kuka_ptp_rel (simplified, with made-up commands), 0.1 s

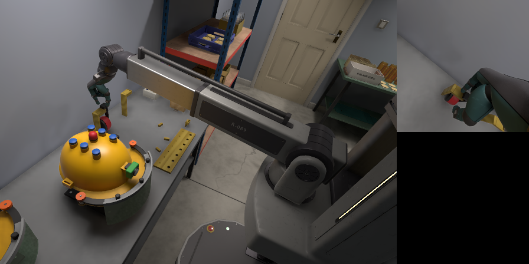R joints 7 91 244 3 -69 -8, 826 -68 202, -25 -1 -97, 97 2 -25, 18, tips 15 22 122, 15 73 123, 6 36 86, -8 31 78, -18 32 70. Torso joints 689. Base. Camera 244 534 782, 18 -74 -65, -91 -38 18

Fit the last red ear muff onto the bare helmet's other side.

PTP_REL {A1 0.77, A2 -0.39, A3 13.7, A4 0.13, A5 -0.30, A6 -0.86}
